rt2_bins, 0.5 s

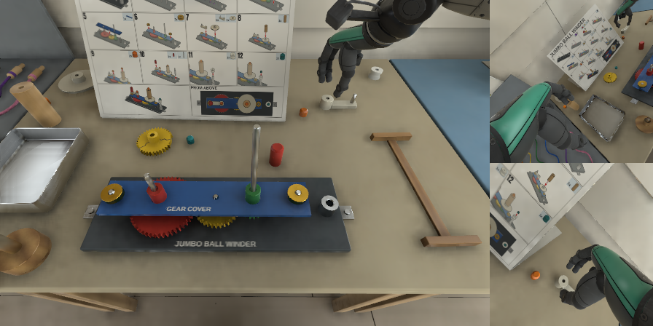R 657 -186 69, -1 0 -100, 97 22 -1, 41, tips 14 19 124, 23 75 125, 6 75 125, -10 40 66, -22 39 59. L 421 443 305, -5 -8 -100, -90 44 1, 70, tips 15 -4 124, 24 -89 125, 6 -89 125, -10 -40 66, -22 -40 59. Base. Head 0 34. Camera 219 0 356, 61 0 -79, 0 -100 0

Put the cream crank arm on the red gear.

0 135 120 118 127 128 127 146 128 128 128 128 128 128 128 128 128 128 128 128 128 128 128 128 128 128 128 128 128 69 128 128 128 128 128 128 128 128 128 128 128 128 128 128 128 128 128 128 128 128
